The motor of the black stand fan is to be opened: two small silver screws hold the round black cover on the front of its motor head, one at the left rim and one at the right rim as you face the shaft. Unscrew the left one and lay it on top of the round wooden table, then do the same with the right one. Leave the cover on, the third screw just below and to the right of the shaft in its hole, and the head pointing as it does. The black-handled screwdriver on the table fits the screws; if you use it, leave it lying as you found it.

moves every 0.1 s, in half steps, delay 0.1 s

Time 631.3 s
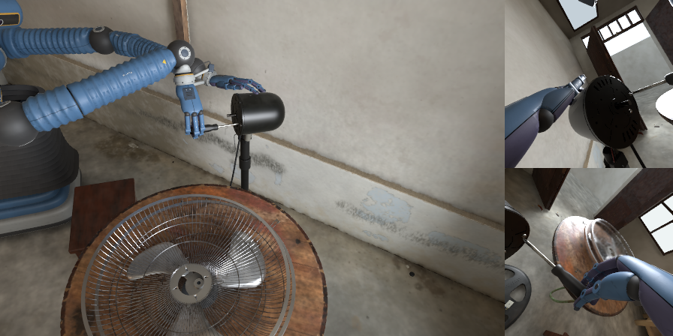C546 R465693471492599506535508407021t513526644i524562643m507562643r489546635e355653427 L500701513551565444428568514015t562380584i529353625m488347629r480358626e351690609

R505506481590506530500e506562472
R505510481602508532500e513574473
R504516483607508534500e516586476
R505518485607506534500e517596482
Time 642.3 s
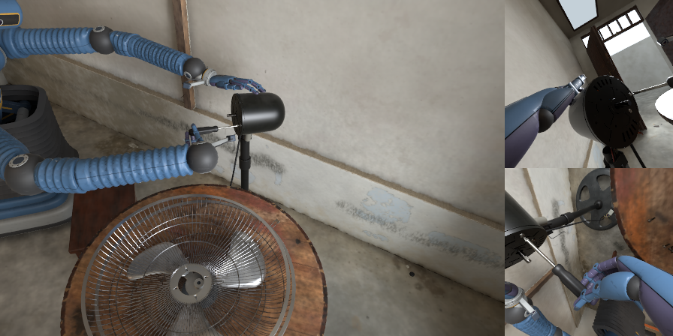C546 R465695470470496595499600503021t514527644i524562643m506562643r489546635e357687414 L500701513551565444428568514015t562380584i530353624m487347629r480358626e351690610

R504498505
R502494504493500499500
R502492506485500495500
R502488506472498490500
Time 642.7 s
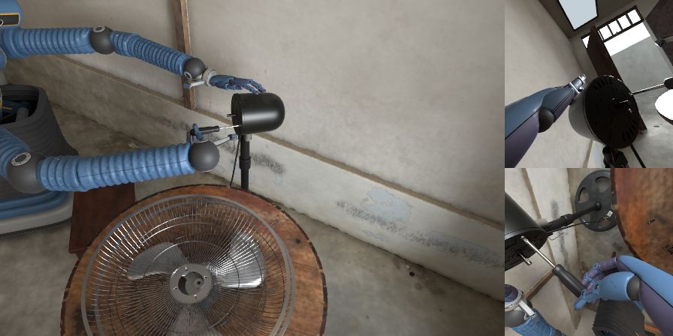C546 R466695471470500595499600500020t513527644i524562643m506562643r489546635e358687415 L500701513551565444428568514015t562380584i530353624m487347629r480358626e351690610

R503486503458496487500
R502482506445496482500e504440526
R499480509434496477500
R498478512427496474500r501500500
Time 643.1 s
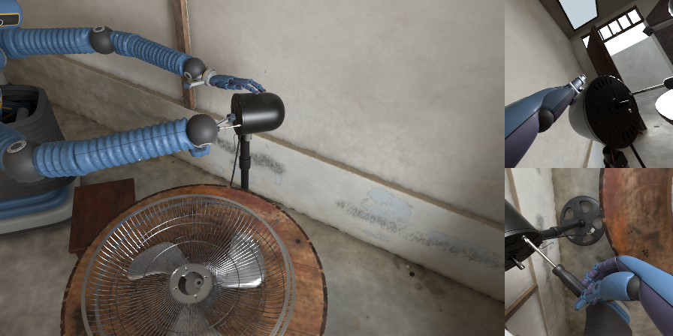C546 R466694471469533589510594469020t513527644i524562643m506562644r489547635e358678418 L500701513551565444428568514015t562380584i530353625m487347629r480358626e351690610

R499480513422496474500
R498482516422496474500r502501501e499436529
R498482516422494474500e498438531 L484524493
R498482516423494476500t503527497e499444535
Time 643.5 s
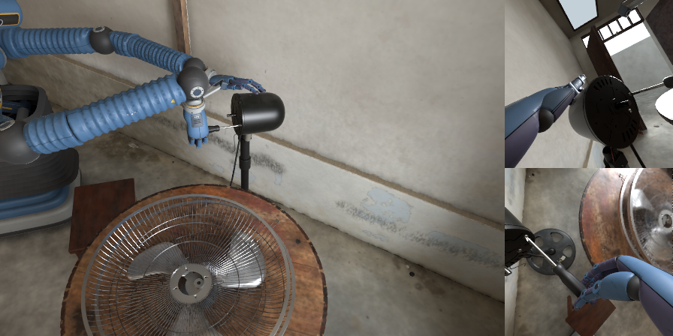C546 R466694471477579557525562425021t514527644i524562643m506562644r490547636e356664421 L500701513551565444428568514015t562380584i530353625m487347629r480358626e351690610

R497488519425494477500r500501500e504454537
R498492516434494477500e506462534
R498496516444496480500e506472530
R498496512462496486500e509486522 L484524492
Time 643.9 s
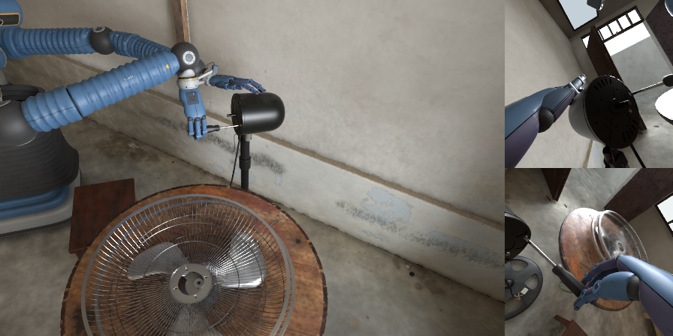C546 R466693471490599511534514407020t514527644i524562643m506562644r491547635e355653427 L500701513551565444428568514015t562380584i530353624m487347629r480358626e351690610

R498498510477498490500e511498515
R502496504488498496500e511508511
R502496504r498500501
hold
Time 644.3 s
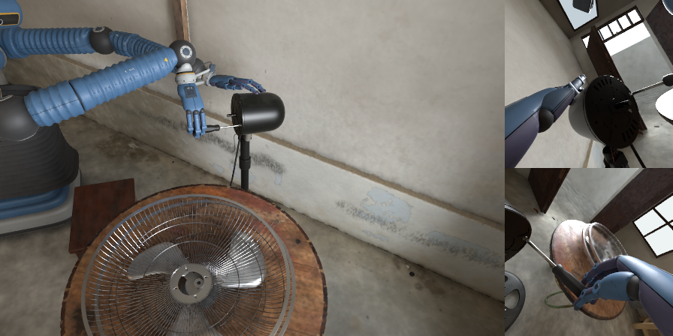C546 R466693472495600495536497407021t514527644i524562643m506562643r490547635e356651429 L500701513551565444428568514015t562380584i530353625m487347629r480358626e351690610

hold
hold
R494498500r501500500
R489498500502500499500
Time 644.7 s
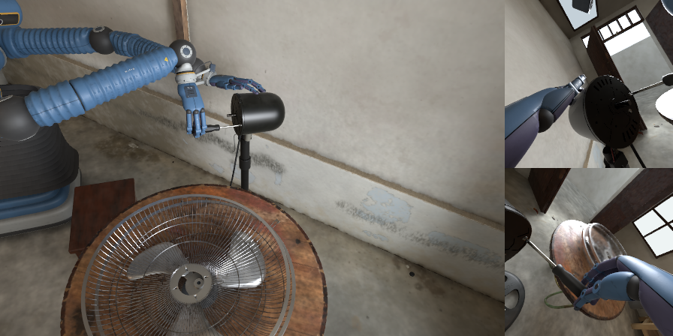C546 R466693472495600495536497407020t514527644i524562643m506562643r489547636e356651429 L500701513551565444428568514015t562380584i530353625m487347629r480358626e351690610

R491498495514500503500
R496496491530500509500
R501500487558504519500e504540479 L484524493
R505504485582506527500e506556474
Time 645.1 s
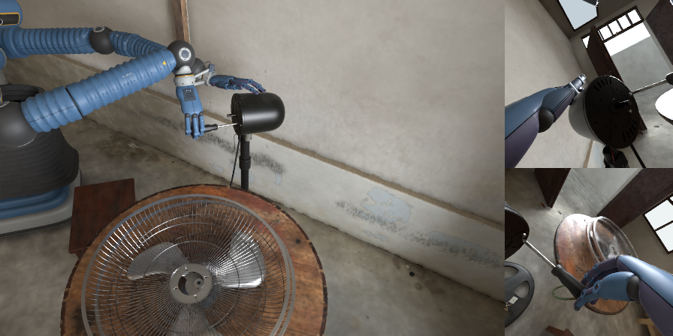C546 R464693471490599511535514407020t513527644i524562643m506562644r490547636e355653426 L500701513551565444428568514015t562380584i530353625m487347629r480358626e351690610

R506510478597506531500e509572470
R505514481604506533500e513582473 L484524492
R503516486607508534500e514592477
R502520488604508533500e518596482 L482524494
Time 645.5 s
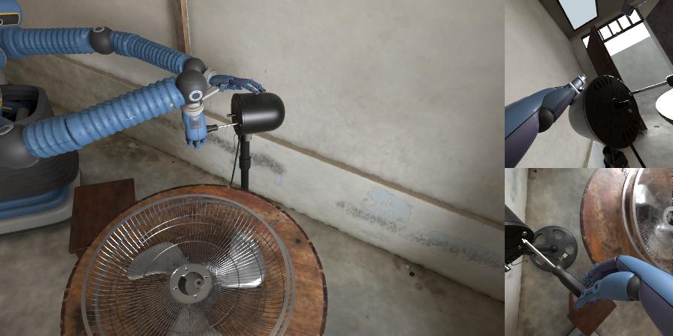C546 R465694471473564572520577439020t513527644i524562643m506562644r490547636e356666419 L500701513551565444428568514015t562380584i530353625m487347629r480358626e351690610

R501518491592506529500
R500516494575504523500
R498508496552502515500
R497504499530502509500
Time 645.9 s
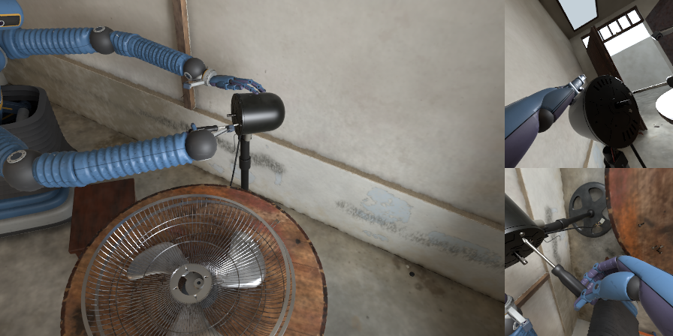C546 R465695470470506595502600495020t513527644i524562643m506562644r490547636e357684415 L500701513551565444428568514015t562380584i530353624m487347629r480358626e351690610

hold
hold
R501498502 L484524492
R500498500501500502500 L484524492
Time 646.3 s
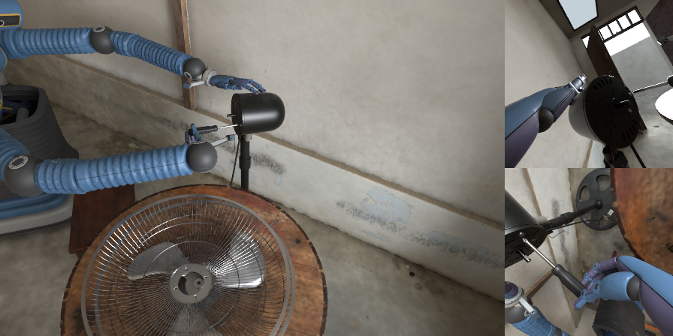C546 R465695470470497595499600503020t513527644i524562643m506562644r490547636e357688414 L500701513551565444428568514015t562380584i530353624m487347629r480358626e351690610

hold
hold
hold
R502500504
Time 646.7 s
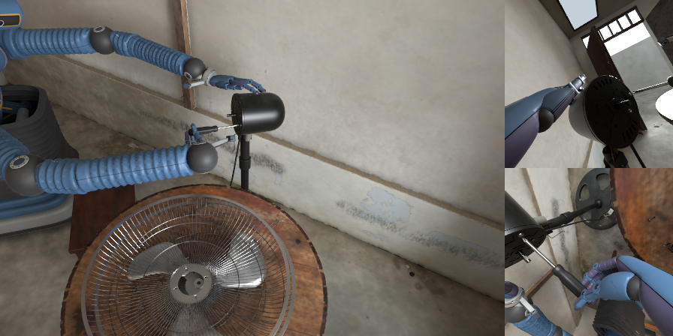C546 R465695470470496595498600504020t513527644i524562643m506562644r490547636e357688414 L500701513551565444428568514015t562380584i530353624m487347629r480358626e351690610

R506502504
R506500504
R504498505
R504498505
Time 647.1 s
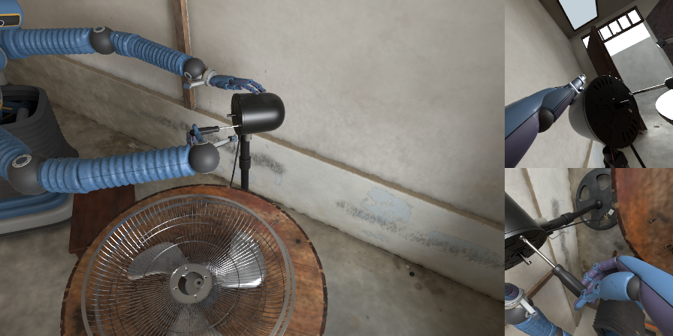C546 R466695470470496595498600504020t513527644i524562643m506562644r490547636e358688415 L500701513551565444428568514015t562380584i530353624m487347629r480358626e351690610

R503498503
R503498503r500499499
R503498503r500499498
Rr500499497
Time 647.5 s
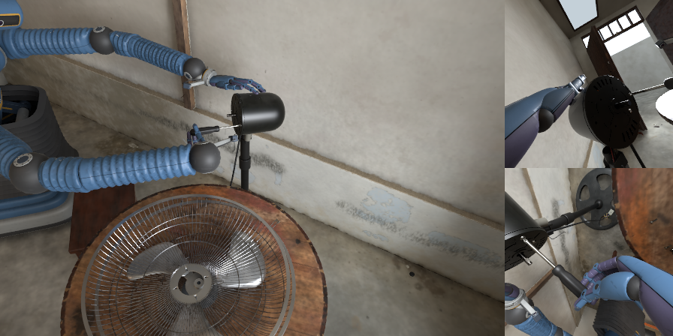C546 R466695471470496595498600503020t512527644i524562643m506562644r489547636e359688416 L500701513551565444428568513015t562380584i530353624m487347629r480358626e351690610

Rr501499497
R503498503r501498498
Rt505527497r501498500
hold
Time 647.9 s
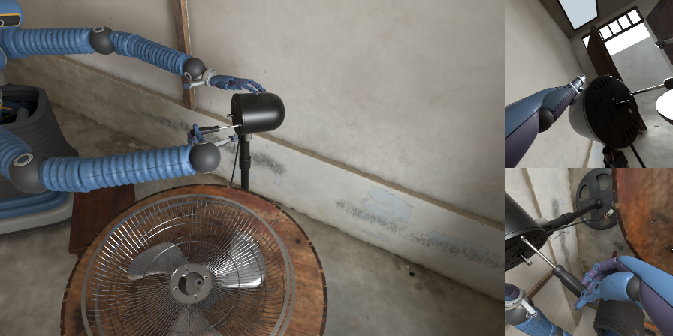C546 R466695471470496595498600503020t512527644i524562643m506562644r490547634e359688416 L500701513551565444428568513015t562380584i530353624m487347629r480358626e351690610

hold
Rr499500501
Rr499500502
Rr498500502
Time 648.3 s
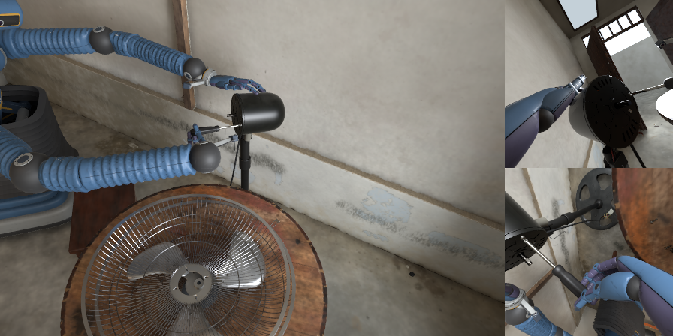C546 R466695471470496595498600503020t512527644i524562643m506562644r490547635e359688416 L500701513551565444428568513015t562380584i530353624m487347629r480358626e351690610

hold
Rr500500501
R503500501496500495500r502500499
R503496503486500493500
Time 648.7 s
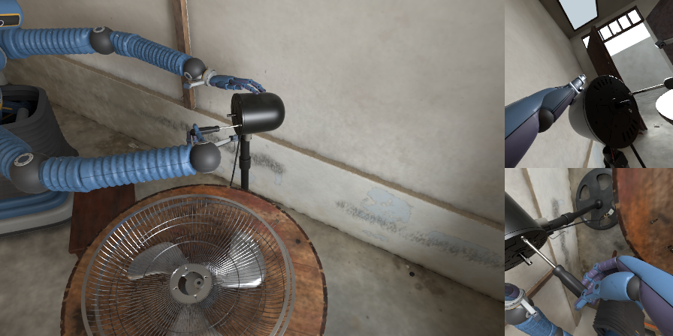C546 R466695471470496595498600503020t512527644i524562643m506563644r488547637e359688416 L500701513551565444428568513015t562380584i530353624m487347629r480358626e351690610

R503490503480500493500e509474518
R502488506477500492500r500499498
R502492506482500492500
Rr500498497
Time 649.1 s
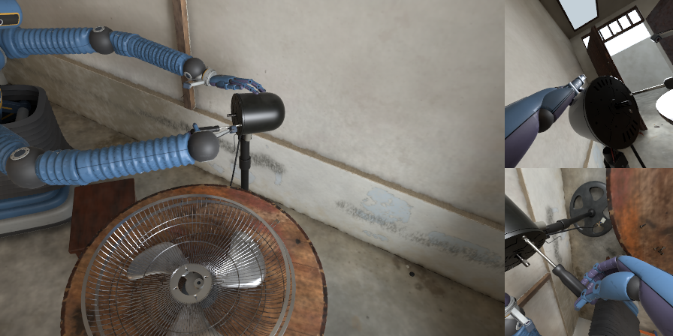C546 R466694471470511595503599490020t513527644i524562643m506563644r490547635e359683417 L500701513551565444428568513014t562380584i530353625m487348629r480359627e351690610

R503500503r500498498
hold
Rr500498500 Lm492514507
hold
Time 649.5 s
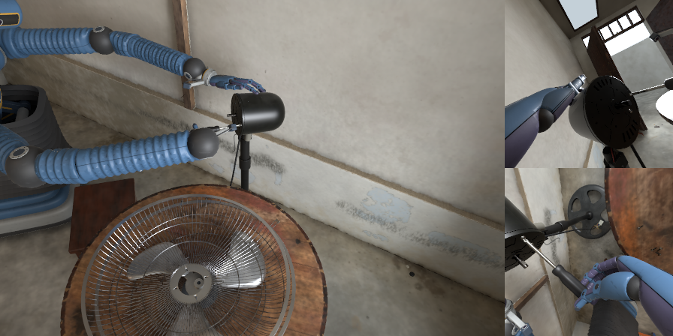C546 R466695471470513594503599488020t512527644i524562643m506563644r489547634e358682417 L500701513551565444428568513015t562380584i530353625m487348629r480359626e351690610

hold
R503494503490500496500
R503490503480498493500
R502490506477498490500
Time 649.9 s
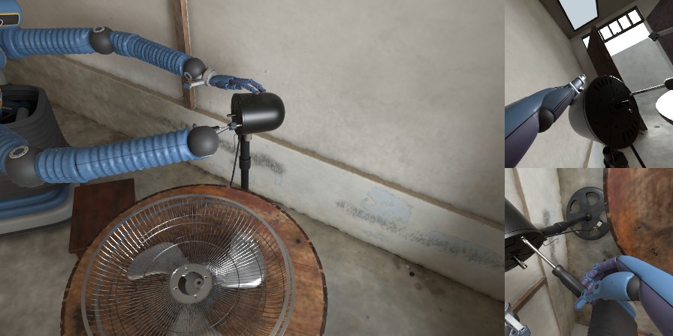C546 R467695471470517594505599483020t512527644i524562643m506563644r489547635e358682417 L500701513551565444428568513015t562380584i530353625m487348629r480359627e351690610

R504490505477498492500
R503494503484500493500 L482524492
hold
L484524492
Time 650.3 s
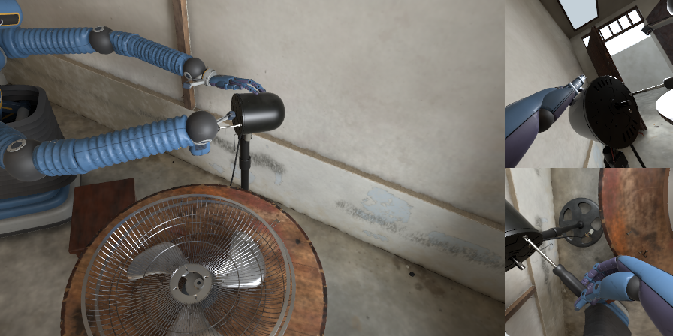C546 R466695471470530590509595471020t513527644i524562643m506563644r489546635e358678418 L500701513551565444428568513015t562380584i530353625m487348629r480359626e351690610

hold
hold
R502496506489500494500
R502490504477498492500
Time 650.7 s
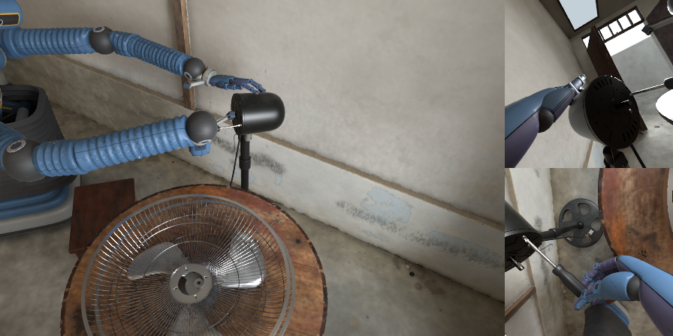C546 R467695471470531590509595471020t512527644i524562643m506563644r489546635e358678418 L500701513551565444428568513015t562380584i530353625m487348629r480359627e351690610

R502488506472498490500
R502490506472498490500
R503494503482498492500
hold
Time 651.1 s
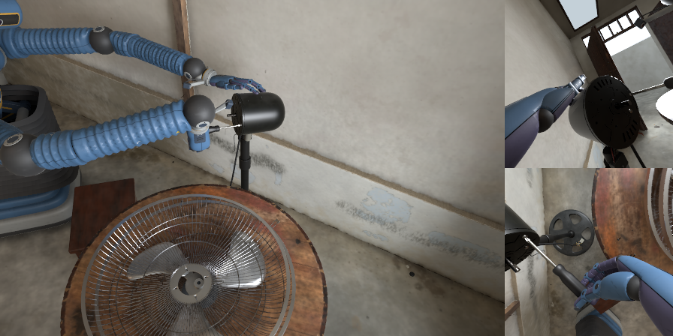C546 R466694471471548583515588454020t513527644i524562643m506563644r489546635e358674419 L500701513551565444428568513014t562380584i530354625m487348629r480359627e351690610

hold
hold
hold
R502496506489500494500e506490510
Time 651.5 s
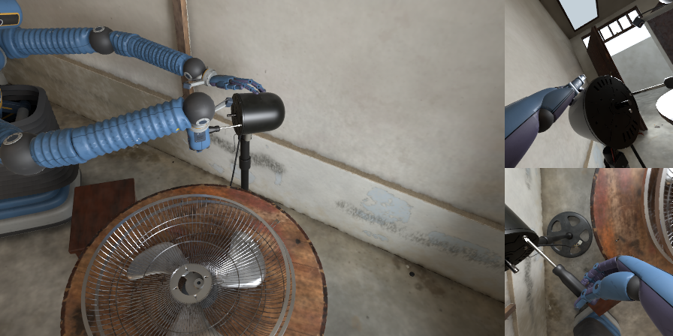C546 R467694471470549582515587453020t513527644i524562643m506563644r489546635e358673420 L500701513551565444428568513014t562380584i530353625m487348629r480359627e351690610

R501494508477500490500
R500488511472498490500
R501492508472498490500 Lm493514507
R503492507472498490500r500501501
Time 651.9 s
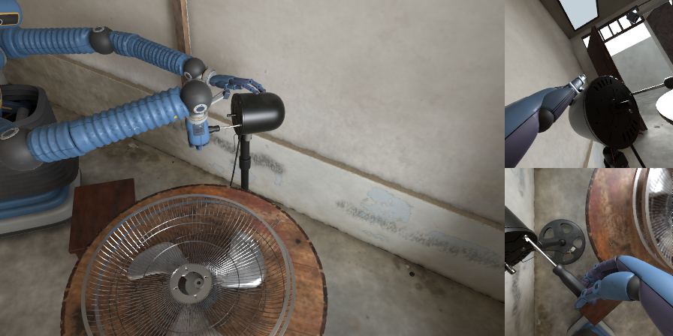C546 R466694471473563573520578441020t513527644i524562643m506562644r489546635e357669420 L500701513551565444428568513014t562380584i530354625m487348629r480359627e351690610

R503492507475498491500r501502501e506478519
R502494506484498493500r501503501
Rr501503501
hold
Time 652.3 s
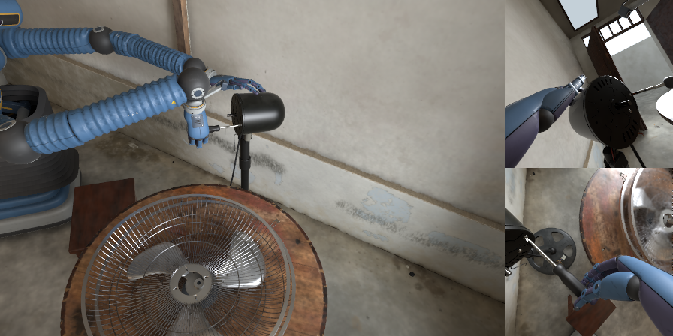C546 R466694471475574563523568430020t513527644i524563643m506563644r490547635e357665422 L500701513551565444428568513014t562380584i530354625m487348629r480359627e351690610

hold
hold
L481528491506504515500
L480532489
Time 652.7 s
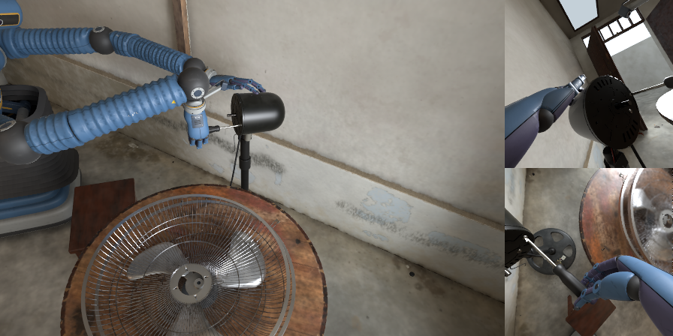C546 R466694471475574563523568430020t513527644i524563643m506563644r490547635e357664422 L500701513551565444428568513014t562380584i530354625m487348629r480359627e351690610

L479536487507504517500
R504498505 L479538485
L478540483506502519500
L478540483r505513508
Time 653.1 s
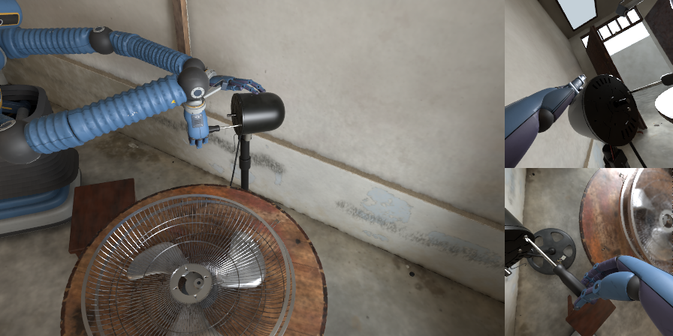C546 R466694471475574563523568430020t513527644i524563643m506563644r490547635e357664422 L499702513551566445428568514018t562380584i529350622m486345627r479356625e351690610

R506498504 L477542481505504522500
L476544479
hold
hold
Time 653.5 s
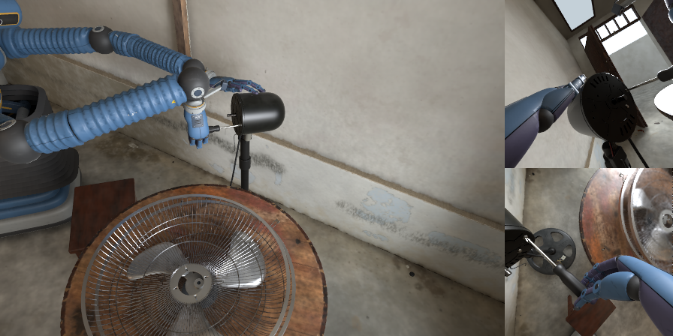C546 R466694471475574563523568430020t513527644i524563643m506563644r490547635e357665422 L499703513552567446429568516021t562380584i528346619m485342624r478353623e351690610

L476538479
L476536479498502527500
L476536479
hold
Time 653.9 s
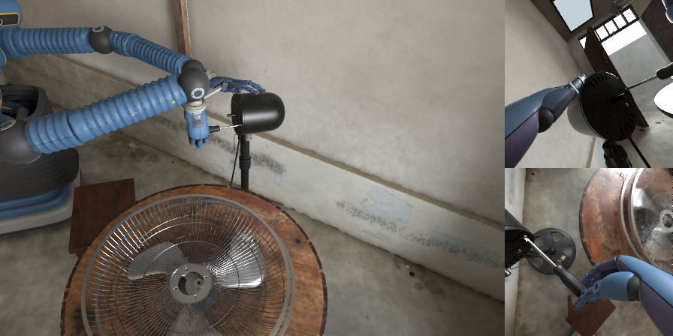C546 R466694471475574563523568430020t513527644i524563643m506563644r490547635e357665422 L499704513552567447430569517021t562380584i528346618m485342624r478353623e351690610

hold
L476538478
L474540474495502530500
L471540473496502532500
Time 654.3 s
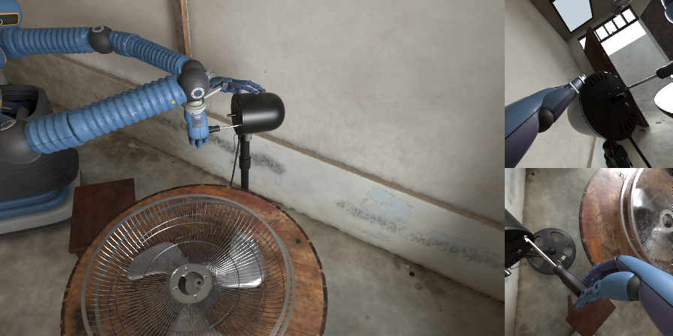C546 R466694471475574563523568430020t513527644i524563643m506563644r490547635e357665422 L499704513553567447430569517021t562380584i527345618m485342624r477353622e351690610

R507498506 L471542473
L473544470
R509498505r499499500 L473544470496502532500
L472546468
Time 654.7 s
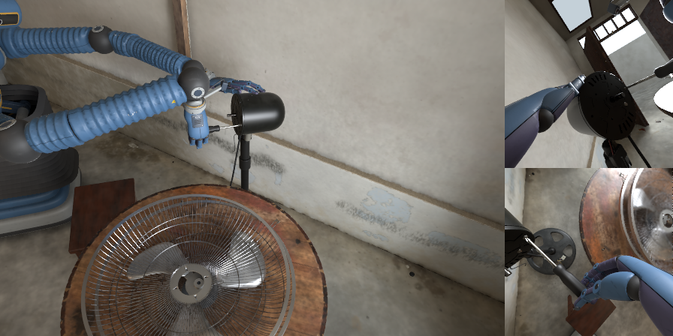C546 R467694471475574563523568430020t513527644i524563643m506563644r490547635e357665422 L499704513553567448430569518022t561380584i526344616m483341623r476351621e351690610

Rr499498500 L471548467495502535500
hold
Rr500499500
Rr501500500
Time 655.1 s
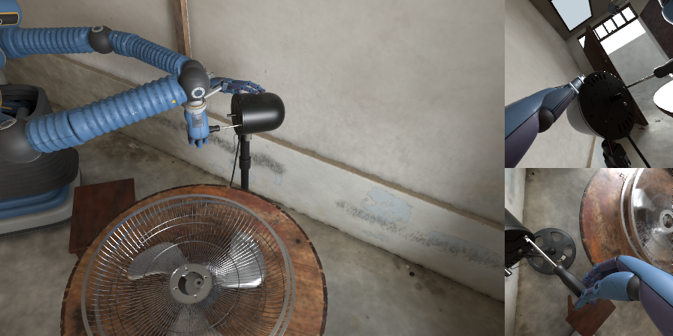C546 R467694471475574563523568430020t512527644i524563643m506563644r489546636e357665422 L499704513552568448429568518023t560379583i526343616m483340622r476350621e351690609

R509496505
hold
hold
Rr501501499
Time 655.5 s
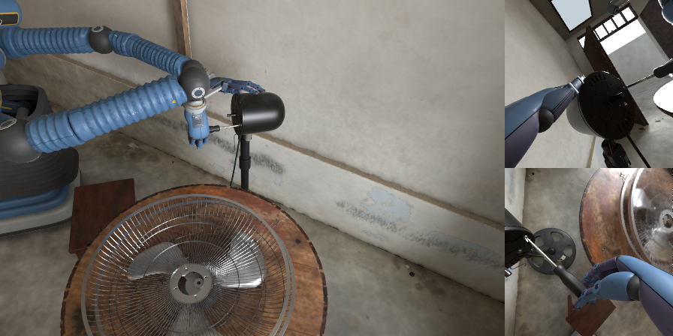C546 R467694471475574563523568430020t512527644i524563643m506563644r489546636e357665422 L499704513552568448429568518023t560379583i526343616m483340622r476350621e351690609

hold
hold
L473546466
hold
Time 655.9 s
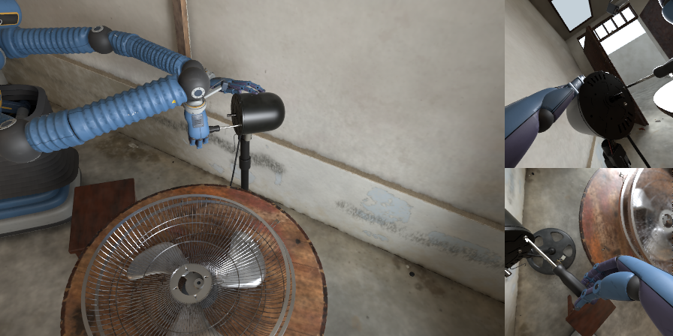C546 R467694471475574563523568430020t512527644i524563643m506563644r490547635e357665422 L499704513552568448429568518023t560379583i526343616m483340622r476350621e351690609

R511498506 L473548466
L472548464
hold
R512500508 L474548463496502536500
